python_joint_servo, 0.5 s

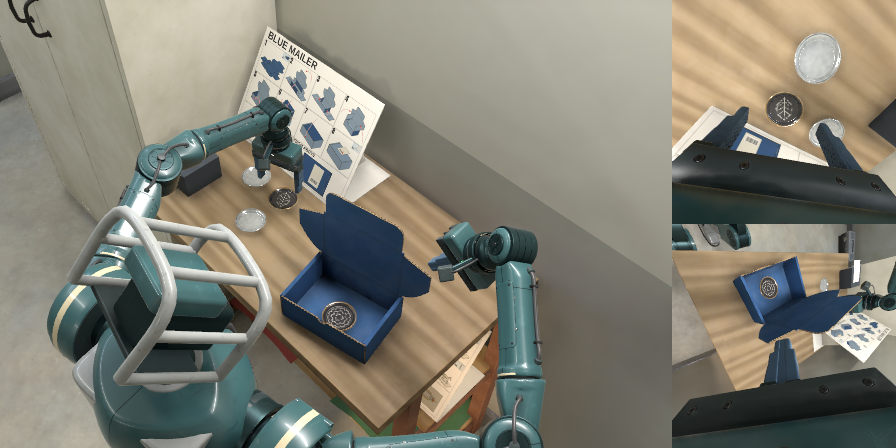R joints 100 53 -76 87 123 -85 47, 498 -187 295, 7 62 -78, 8 78 62, 0. L joints 99 28 -115 43 111 -82 21, 626 316 88, 0 0 -100, -16 99 0, 94. Torso joints 302. Base. Camera -239 -522 1340, 51 39 -76, 61 -79 0
right.servo_j([1.752, 0.919, -1.319, 1.521, 2.145, -1.482, 0.815])
right.gripper.move(0.000)
left.servo_j([1.726, 0.490, -2.014, 0.752, 1.941, -1.425, 0.362])
left.gripper.move(0.094)
torso.move(0.302)
base.move(0.000, 0.000, 0.000)

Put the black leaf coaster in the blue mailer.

right.servo_j([1.751, 0.919, -1.319, 1.521, 2.146, -1.482, 0.814])
left.servo_j([1.639, 0.424, -2.014, 0.606, 1.949, -1.383, 0.292])
